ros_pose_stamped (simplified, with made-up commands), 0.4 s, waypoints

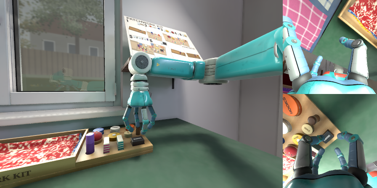R 415 -239 861, 0 -2 -100, -96 28 -1, 41, tips 0 -27 123, 33 0 123, 0 28 123, -30 0 123. L 441 250 969, 0 1 -100, 88 -47 0, 67, tips 0 40 124, 96 0 109, 0 -40 123, -96 0 109. Base. Head -36 2. Camera 152 -53 988, 81 -59 -4, -59 -81 0
right_pose: {position: {x: 0.4155, y: -0.2394, z: 0.8606}, orientation: {x: 0.600, y: -0.800, z: 0.008, w: 0.005}}
right_gripper: {position: 0.0413}
right_thumb: {thumb_x: 0.0000, thumb_y: -0.0265, thumb_z: 0.1226}
right_index: {index_x: 0.0332, index_y: 0.0000, index_z: 0.1227}
right_middle: {middle_x: 0.0000, middle_y: 0.0281, middle_z: 0.1231}
right_ring: {ring_x: -0.0299, ring_y: 0.0000, ring_z: 0.1228}
left_pose: {position: {x: 0.4406, y: 0.2505, z: 0.9685}, orientation: {x: -0.857, y: -0.516, z: -0.003, w: 0.002}}
left_gripper: {position: 0.0665}
left_thumb: {thumb_x: 0.0000, thumb_y: 0.0399, thumb_z: 0.1235}
left_index: {index_x: 0.0959, index_y: 0.0000, index_z: 0.1088}
left_middle: {middle_x: 0.0000, middle_y: -0.0400, middle_z: 0.1233}
left_ring: {ring_x: -0.0962, ring_y: 0.0000, ring_z: 0.1086}
base: {forward: 0.0000, left: 0.0000, turn_left: 0.000}
head: {pan: -0.627, tilt: 0.035}

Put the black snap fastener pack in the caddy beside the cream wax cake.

right_pose: {position: {x: 0.4127, y: -0.2415, z: 0.8648}, orientation: {x: 0.593, y: -0.805, z: 0.008, w: 0.006}}
right_gripper: {position: 0.0538}
right_thumb: {thumb_x: 0.0000, thumb_y: -0.0375, thumb_z: 0.1226}
right_index: {index_x: 0.0382, index_y: 0.0000, index_z: 0.1227}
right_middle: {middle_x: 0.0000, middle_y: 0.0381, middle_z: 0.1231}
right_ring: {ring_x: -0.0379, ring_y: 0.0000, ring_z: 0.1228}
left_pose: {position: {x: 0.4407, y: 0.2505, z: 0.9685}, orientation: {x: -0.857, y: -0.516, z: -0.004, w: -0.002}}
left_gripper: {position: 0.0662}
left_thumb: {thumb_x: 0.0000, thumb_y: 0.0400, thumb_z: 0.1235}
left_index: {index_x: 0.0961, index_y: 0.0000, index_z: 0.1086}
left_middle: {middle_x: 0.0000, middle_y: -0.0401, middle_z: 0.1232}
left_ring: {ring_x: -0.0958, ring_y: 0.0000, ring_z: 0.1084}
base: {forward: -0.0009, left: 0.0000, turn_left: -0.001}
